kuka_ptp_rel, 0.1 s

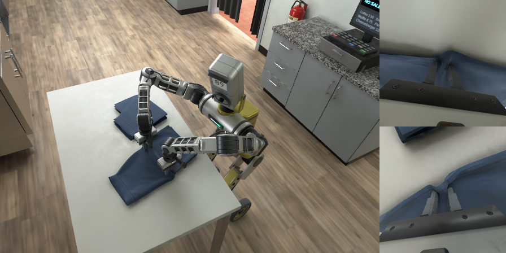R joints 116 45 -115 109 -74 77 -34, 417 -182 817, 0 3 -100, -100 -4 0, 25. L joints 129 8 -130 99 -49 56 -22, 407 17 818, 0 -3 -100, 100 5 0, 26. Torso joints 234. Base. Camera 814 678 1937, -43 -55 -72, -80 59 3

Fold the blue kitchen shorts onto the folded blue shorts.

R: PTP_REL {A1 0.03, A2 0.15, A3 -0.02, A4 0.13, A5 -0.14, A6 -0.08, A7 0.01}
R: GRIP(22.4)
L: PTP_REL {A1 -0.04, A2 0.05, A3 0.07, A4 0.02, A5 -0.07, A6 -0.07, A7 -0.18}
L: GRIP(23.5)
